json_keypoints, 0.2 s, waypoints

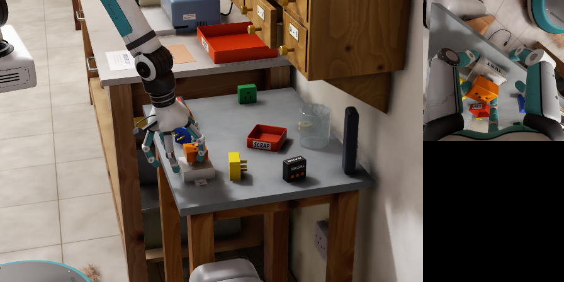R 441 -359 57, 18 -3 -98, 48 88 6, 96, tips 0 -56 147, 54 -17 147, 33 45 147, -33 46 147, -54 -17 147. Base. Camera -78 -1810 872, 35 82 -45, 92 -40 -3
{"arm": {"points": [420.1, -355.5, 175.6, 413.4, -410.6, 54.2, 468.8, -308.3, 60.7], "thumb": [0.0, -56.2, 146.9], "index": [53.5, -17.3, 146.8], "middle": [32.8, 45.3, 146.7], "ring": [-33.3, 45.8, 146.6], "little": [-53.9, -17.4, 146.7]}, "base": [0.0, 0.0, 0.000]}

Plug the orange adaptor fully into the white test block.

{"arm": {"points": [419.9, -355.7, 172.0, 413.5, -410.5, 50.7, 468.5, -308.9, 57.1], "thumb": [0.0, -56.3, 146.9], "index": [53.9, -17.3, 146.8], "middle": [32.9, 45.6, 146.7], "ring": [-33.3, 43.1, 146.3], "little": [-52.0, -15.4, 146.3]}}
